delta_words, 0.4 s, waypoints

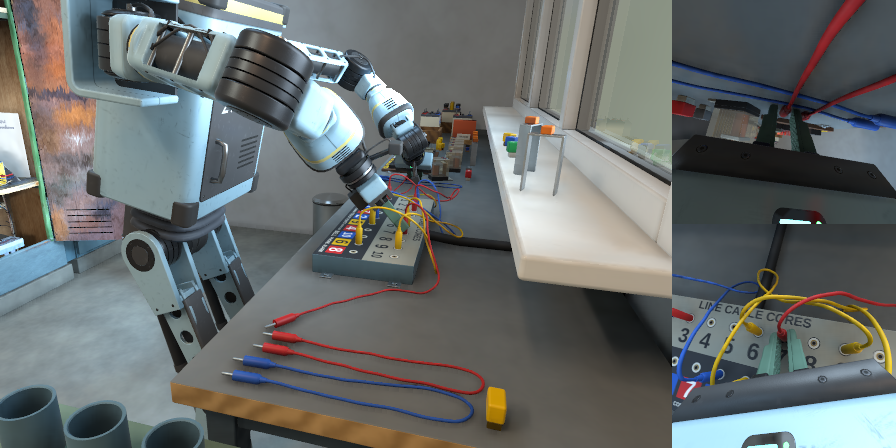R 132 290 877, 64 77 7, 12 -1 -99, 11. L 266 332 1500, 21 64 74, -96 -1 28, 19. Base. Camera 347, 1 32 95, 100 -2 0

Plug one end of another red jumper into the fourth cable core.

R up 1 tipaway 0 close 11 L right 1 down 1 close 19 B500500500
